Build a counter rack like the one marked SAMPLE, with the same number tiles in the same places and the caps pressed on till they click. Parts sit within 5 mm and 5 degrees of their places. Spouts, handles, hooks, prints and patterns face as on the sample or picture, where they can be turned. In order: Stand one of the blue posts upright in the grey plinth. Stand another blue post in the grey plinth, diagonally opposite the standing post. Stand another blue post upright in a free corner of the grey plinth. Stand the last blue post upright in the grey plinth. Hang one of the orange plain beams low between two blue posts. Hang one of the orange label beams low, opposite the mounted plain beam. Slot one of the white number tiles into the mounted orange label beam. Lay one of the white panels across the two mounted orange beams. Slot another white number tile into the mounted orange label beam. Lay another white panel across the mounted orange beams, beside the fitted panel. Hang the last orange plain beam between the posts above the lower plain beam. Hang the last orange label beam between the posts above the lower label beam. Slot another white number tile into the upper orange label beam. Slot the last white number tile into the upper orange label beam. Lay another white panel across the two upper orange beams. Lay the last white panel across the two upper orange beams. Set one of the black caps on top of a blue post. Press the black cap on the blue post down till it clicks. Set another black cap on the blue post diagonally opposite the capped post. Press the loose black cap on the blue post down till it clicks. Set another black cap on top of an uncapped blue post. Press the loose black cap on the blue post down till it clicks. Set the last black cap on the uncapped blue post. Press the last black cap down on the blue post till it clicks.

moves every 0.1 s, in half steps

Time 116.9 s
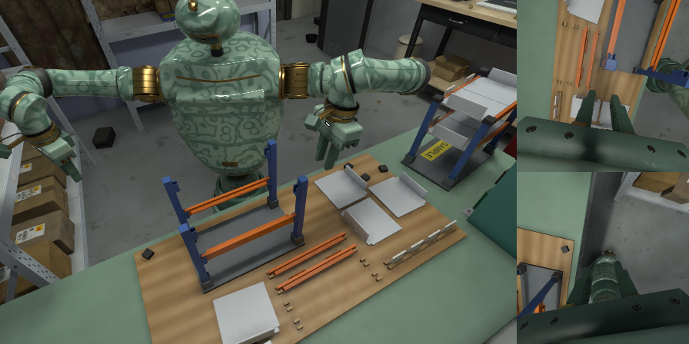C545 R366633379500600499418500557037e328594439 L535620370488599493454501589025e591590422

L620524478497498504500
L608550480497500504500
L598576481497500504500
L592592482497498504500
L589600484497498504500
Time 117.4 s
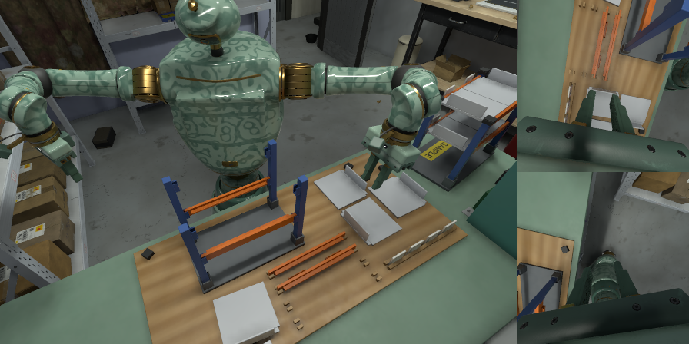C545 R366633379500600499418500557037e328594439 L561632366483598491454500589025e598601436

L587600485495500505500
L585602485495500507500
L585602485497498506500
L587604485497498504500
L587602485495500505500
